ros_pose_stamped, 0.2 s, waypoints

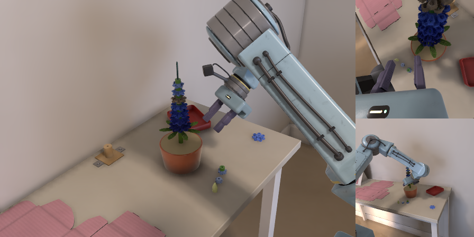R 546 -147 150, 33 70 -64, 91 -42 1, 44. Camera 64 521 665, 56 -64 -53, -77 -64 -4
pose: {position: {x: 0.5459, y: -0.1470, z: 0.1498}, orientation: {x: -0.761, y: -0.491, z: -0.360, w: 0.226}}
gripper: {position: 0.0436}

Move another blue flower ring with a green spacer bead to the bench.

pose: {position: {x: 0.5730, y: -0.1477, z: 0.1968}, orientation: {x: -0.760, y: -0.491, z: -0.361, w: 0.226}}
